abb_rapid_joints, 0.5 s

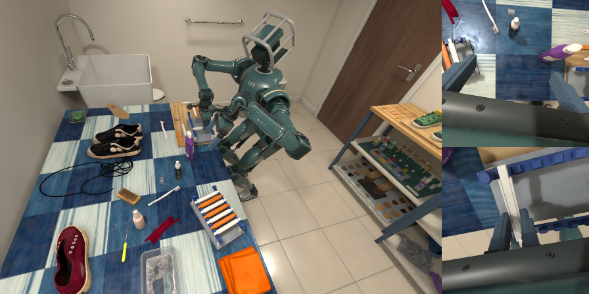R joints 100 0 -98 90 -80 82 -92, 382 86 845, -1 0 -100, 1 -100 0, 15. L joints 94 83 -63 117 92 -90 24, 428 369 1015, 50 -8 -86, -18 -98 -1, 110. Torso joints 268. Base. Camera 622 1001 1594, -27 -67 -69, -96 28 10
T_ROB_R: MoveAbsJ [99.8,0.3,-98.3,90.2,-79.8,81.7,-92.3], vmax, fine, tool0;
T_ROB_R: g_MoveTo 15.2;
T_ROB_L: MoveAbsJ [93.7,83.3,-63.1,117.4,91.8,-89.5,24.4], vmax, fine, tool0;
T_ROB_L: g_MoveTo 110.0;
Set_torso [267.7];
Set_base [0.0,0.0,0.0];

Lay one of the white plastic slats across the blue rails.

T_ROB_R: MoveAbsJ [98.5,0.7,-99.6,91.3,-81.7,80.1,-91.5], vmax, fine, tool0;
T_ROB_R: g_MoveTo 11.3;
Set_base [-0.1,0.1,0.0];
